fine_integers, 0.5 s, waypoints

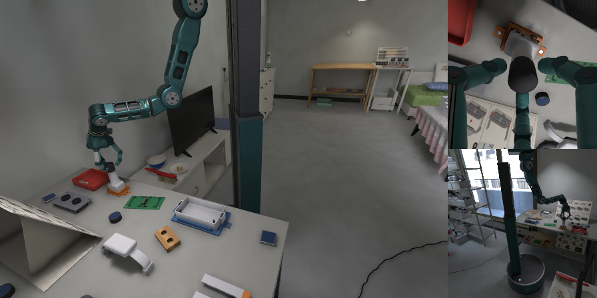R 505 88 143, -2 1 -100, -77 63 3, 44, tips 0 -30 152, 26 15 153, -26 15 152. Base. Camera 130 938 601, -13 -87 -47, -98 18 -6
50477,8824,14273,13350,-28256,-323,4354,0,-3024,15216,2618,1512,15251,-2575,1487,15197,0,0,0

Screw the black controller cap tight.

50516,8871,14192,15680,-27113,-318,4312,0,-2958,15210,2590,1537,15256,-2543,1511,15198,1,-1,0
